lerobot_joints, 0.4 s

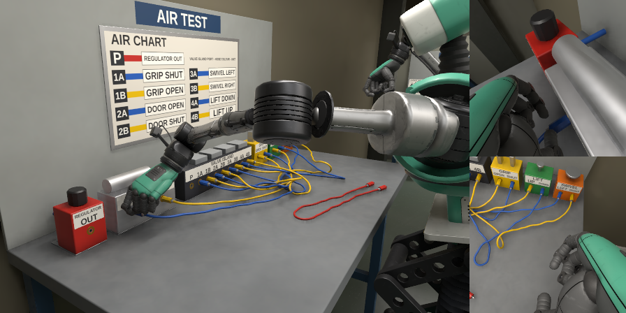R joints 142 109 -85 116 -74 108 -143, 310 -423 283, -19 40 -90, 93 -21 -29, 20, tips 16 22 106, 17 72 108, 6 43 74, -10 40 66, -22 40 59. L joints 113 46 -120 75 -118 78 -51, 657 408 47, 29 0 -96, -5 -100 -2, 9, tips 18 -29 106, 18 -62 107, 7 -45 63, -10 -43 56, -22 -42 51. Torso joints 196. Base. Camera 35 917 404, 54 -80 -27, -83 -56 0
{"right_j1.pos": 141.5, "right_j2.pos": 108.6, "right_j3.pos": -85.1, "right_j4.pos": 116.3, "right_j5.pos": -73.9, "right_j6.pos": 108.2, "right_j7.pos": -143.0, "right_grip.pos": 21, "right_thumb_x.pos": 16.3, "right_thumb_y.pos": 22.0, "right_thumb_z.pos": 105.9, "right_index_x.pos": 16.6, "right_index_y.pos": 71.6, "right_index_z.pos": 107.8, "right_middle_x.pos": 6.0, "right_middle_y.pos": 43.3, "right_middle_z.pos": 74.2, "right_ring_x.pos": -9.8, "right_ring_y.pos": 40.0, "right_ring_z.pos": 65.8, "right_little_x.pos": -21.6, "right_little_y.pos": 39.5, "right_little_z.pos": 59.1, "left_j1.pos": 112.7, "left_j2.pos": 45.8, "left_j3.pos": -119.6, "left_j4.pos": 75.4, "left_j5.pos": -118.5, "left_j6.pos": 77.7, "left_j7.pos": -50.8, "left_grip.pos": 10, "left_thumb_x.pos": 18.1, "left_thumb_y.pos": -29.4, "left_thumb_z.pos": 106.0, "left_index_x.pos": 18.0, "left_index_y.pos": -62.0, "left_index_z.pos": 107.2, "left_middle_x.pos": 6.7, "left_middle_y.pos": -45.2, "left_middle_z.pos": 62.9, "left_ring_x.pos": -10.3, "left_ring_y.pos": -42.9, "left_ring_z.pos": 56.1, "left_little_x.pos": -22.0, "left_little_y.pos": -41.6, "left_little_z.pos": 51.2, "t1.pos": 195.5, "forward.pos": 0.0, "left.pos": 0.0, "turn_left.pos": 0.0}

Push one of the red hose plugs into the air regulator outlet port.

{"right_j1.pos": 141.5, "right_j2.pos": 108.6, "right_j3.pos": -85.2, "right_j4.pos": 116.3, "right_j5.pos": -74.0, "right_j6.pos": 108.1, "right_j7.pos": -143.0, "right_grip.pos": 21, "right_thumb_x.pos": 16.2, "right_thumb_y.pos": 21.5, "right_thumb_z.pos": 106.1, "right_index_x.pos": 16.4, "right_index_y.pos": 71.5, "right_index_z.pos": 107.8, "right_middle_x.pos": 6.3, "right_middle_y.pos": 43.6, "right_middle_z.pos": 73.8, "right_ring_x.pos": -9.8, "right_ring_y.pos": 40.0, "right_ring_z.pos": 65.9, "right_little_x.pos": -21.4, "right_little_y.pos": 39.5, "right_little_z.pos": 58.8, "left_j1.pos": 122.5, "left_j2.pos": 57.0, "left_j3.pos": -121.8, "left_j4.pos": 97.2, "left_j5.pos": -120.9, "left_j6.pos": 84.1, "left_j7.pos": -48.8, "left_grip.pos": 22, "left_thumb_x.pos": 16.6, "left_thumb_y.pos": -21.6, "left_thumb_z.pos": 105.8, "left_index_x.pos": 16.2, "left_index_y.pos": -71.6, "left_index_z.pos": 107.2, "left_middle_x.pos": 6.6, "left_middle_y.pos": -44.5, "left_middle_z.pos": 73.3, "left_ring_x.pos": -9.3, "left_ring_y.pos": -38.9, "left_ring_z.pos": 63.2, "left_little_x.pos": -21.2, "left_little_y.pos": -39.7, "left_little_z.pos": 55.7, "t1.pos": 195.9, "forward.pos": 0.1, "left.pos": 0.0, "turn_left.pos": 0.0}
